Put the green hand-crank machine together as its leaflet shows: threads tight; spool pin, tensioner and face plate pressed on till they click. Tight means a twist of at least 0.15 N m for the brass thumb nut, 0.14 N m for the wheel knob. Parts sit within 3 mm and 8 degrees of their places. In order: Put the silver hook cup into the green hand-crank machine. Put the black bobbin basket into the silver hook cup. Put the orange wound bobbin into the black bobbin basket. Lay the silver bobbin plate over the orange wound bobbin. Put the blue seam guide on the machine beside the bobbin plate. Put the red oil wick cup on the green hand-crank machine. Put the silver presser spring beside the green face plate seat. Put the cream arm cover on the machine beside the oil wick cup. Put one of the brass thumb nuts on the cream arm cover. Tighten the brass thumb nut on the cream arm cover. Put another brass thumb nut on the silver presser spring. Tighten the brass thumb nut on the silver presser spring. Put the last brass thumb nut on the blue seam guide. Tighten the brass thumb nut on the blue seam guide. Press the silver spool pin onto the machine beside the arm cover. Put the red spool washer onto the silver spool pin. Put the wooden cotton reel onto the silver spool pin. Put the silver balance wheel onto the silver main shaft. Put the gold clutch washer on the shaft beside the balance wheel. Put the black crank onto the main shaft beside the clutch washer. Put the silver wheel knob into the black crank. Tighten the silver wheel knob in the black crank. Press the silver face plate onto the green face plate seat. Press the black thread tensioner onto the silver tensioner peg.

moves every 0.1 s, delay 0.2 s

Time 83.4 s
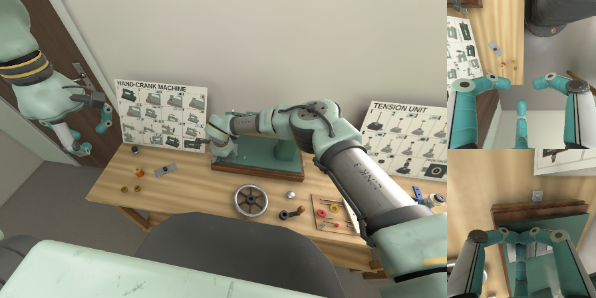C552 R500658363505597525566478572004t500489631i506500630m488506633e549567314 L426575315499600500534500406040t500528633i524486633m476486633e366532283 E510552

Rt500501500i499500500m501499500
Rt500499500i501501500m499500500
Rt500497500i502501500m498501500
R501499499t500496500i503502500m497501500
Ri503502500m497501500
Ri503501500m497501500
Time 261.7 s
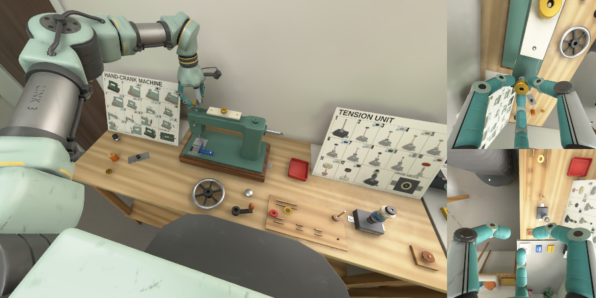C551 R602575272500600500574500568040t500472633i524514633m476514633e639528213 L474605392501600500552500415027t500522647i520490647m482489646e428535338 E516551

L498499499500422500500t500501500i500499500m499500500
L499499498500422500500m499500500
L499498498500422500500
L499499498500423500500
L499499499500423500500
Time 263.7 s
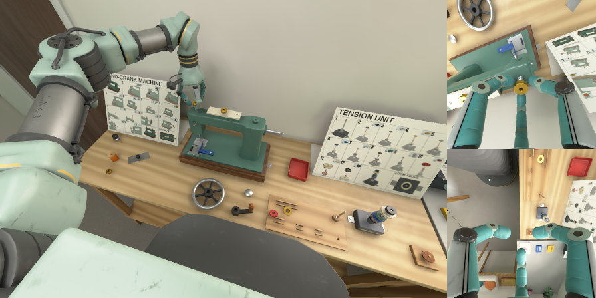C551 R602575272500600500574500568040t500472633i524514633m476514633e639528213 L474604392500600499400500502030t500523647i520488647m480488647e427543338 E516551

L499499499500445500500t500495500i496503500m504502500
L499499499500475500500t500495500i495503500m504502500
L499499499500508500500t500499499i498501499m501501499
L499499499500539500500t500495497i491504496m507505496
L499499499500560500500t500490495i486507492m513509493
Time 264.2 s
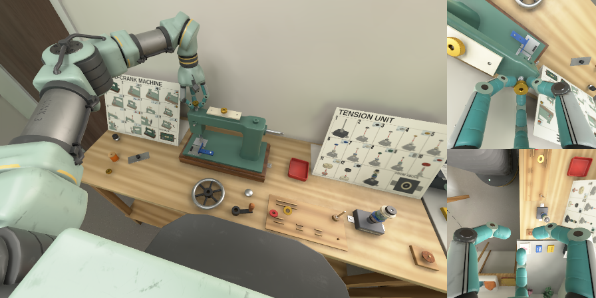C551 R602575272500600500574500568040t500472633i524514633m476514633e639528213 L474605392501600500432500427022t500518647i517491647m484490647e427545339 E516551

L499499499501571500500t500487494i483510490m517509491
L499498499501575500500i484510491
L499498499501577499500i485510491
L499498499500577500500
L499498499500578500500
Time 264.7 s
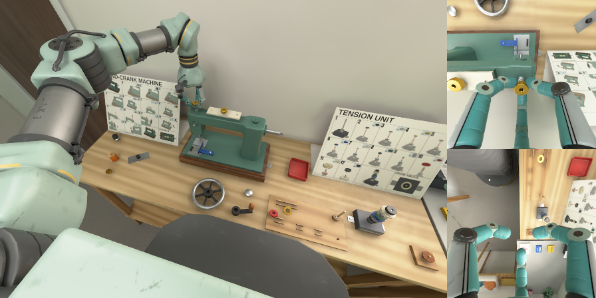C551 R602575272500600500574500568040t500472633i524514633m476514633e639528213 L474605392500600500401500489018t500517646i515491646m484492646e427543338 E516551

L499498498501578500500
L499498498501578500500
L499498498501578500500
L499498498500578500500
L499498498500578500500
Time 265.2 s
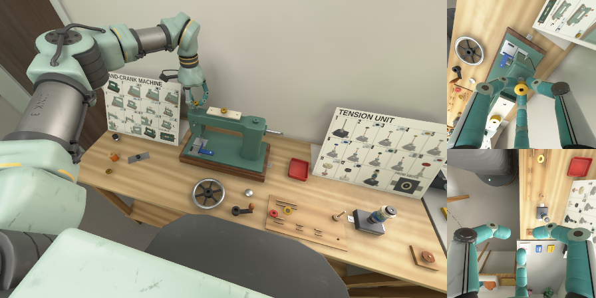C551 R602575272500600500574500568040t500472633i524514633m476514633e639528213 L474605392500600500440500580018t500517646i515491646m484492646e427541338 E516551

L499498498500578500500
L499498498501578499500i486510491m517507491
L499498498501578499500
L498498498501577499500
L498498498501577500500
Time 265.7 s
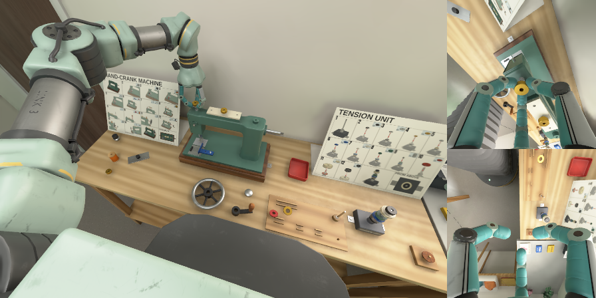C551 R602575272500600500574500568040t500472633i524514633m476514633e639528213 L474605391500600500539500592018t500517646i515491646m484492646e428538338 E516551

L498498498501578500500
L499498498501578500500
L499498498500578500500
L498498499501578500500m515507492
L498498499501578500500
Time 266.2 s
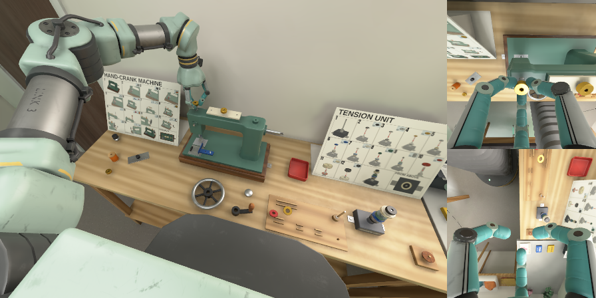C551 R602575272500600500574500568040t500472633i524514633m476514633e639528213 L474605391501600500599499513018t500517646i515492646m485492646e427537337 E516551

L498498499501578500500
L498498499501576500500
L499498499500569500500
L499498499500558500500
L499498499500539500500
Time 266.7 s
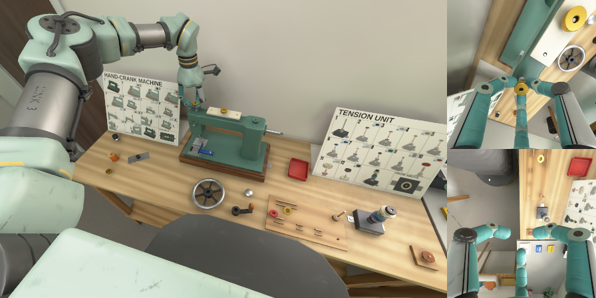C551 R602575272500600500574500568040t500472633i524514633m476514633e639528213 L474605392501600500561499421018t500517646i516492646m485491646e428535337 E516551

hold
hold
hold
hold
hold
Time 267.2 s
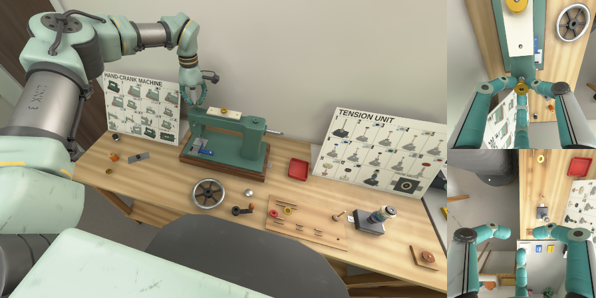C551 R602575272500600500574500568040t500472633i524514633m476514633e639528213 L474605392501600499513499401018t500517646i516492646m485491646e429535338 E516551

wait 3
L499497499
hold
hold
Lt500494497i492505496m508504496
L499497499501497500500t500499500i499500500m501500500
L499497499500485500500t500501500i501499500m499499500
L499498498500470500500t500502500i502499500m498498500
L499498498500452500500t500503499i503498499m497498499
L499499498500438500500
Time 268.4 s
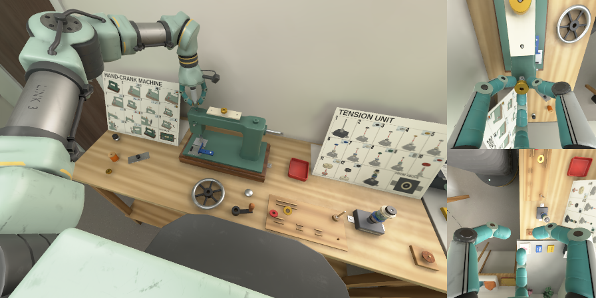C551 R602575272500600500574500568040t500472633i524514633m476514633e639528213 L474604392501600500520500402022t500520647i517491647m483490646e429535338 E516551

L499500498500429500500i502499500
L498500499499425500500m499500501
L499499499499423500500t500501501i501499501m499500501
L499498499499422500500
L499498499500422500500
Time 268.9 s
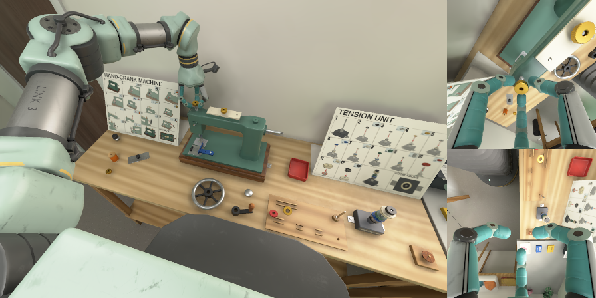C551 R602575272500600500574500568040t500472633i524514633m476514633e639528213 L474604392501600500587499450028t500522646i520489646m480489646e428535338 E516551

L499499498500422500500m500499500
L499499498500423500500
L498499498500423500500
L499499499500422500500
L499499499499422500500
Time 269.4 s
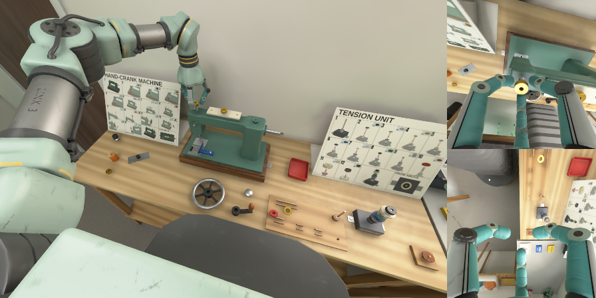C551 R602575272500600500574500568040t500472633i524514633m476514633e639528213 L474604392501600500587499550030t500523647i520489647m480488647e428537338 E516551

L499499499499422500500
L499499499499422500500
L499499498500423500500
L499499499500423500500
L499499498500423500500
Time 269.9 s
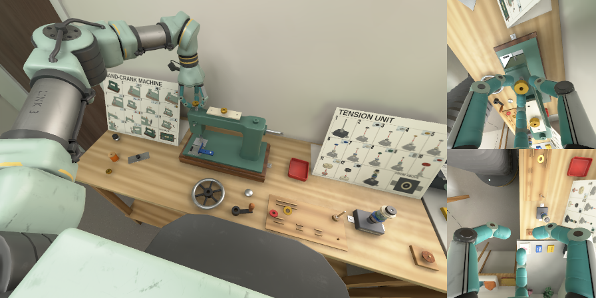C551 R602575272500600500574500568040t500472633i524514633m476514633e639528213 L474604392501600500501500600030t500523647i520489647m480488647e428539338 E516551

L499499499499422500500
L499499499499422500500
L499499499499422500500
L499499498499423500500
L499499498500423500500e502511502
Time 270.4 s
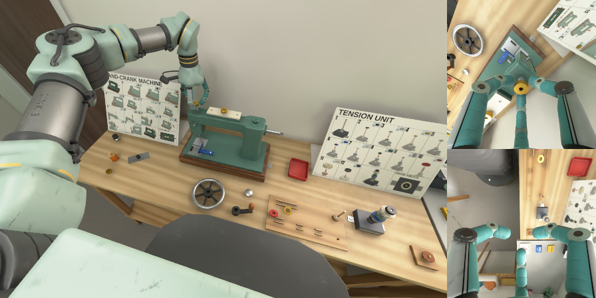C551 R602575272500600500574500568040t500472633i524514633m476514633e639528213 L474604392500600500414501551030t500523647i520489647m480488647e427541338 E516551

L499498498500422500500
L499499499500424500500t500495500i496502500m503502500
L499499499499431500500t500494500i495502500m504503500
L499498499499444500500t500494500i495503500m504503500
L499499499500475500500i495503500m504503500
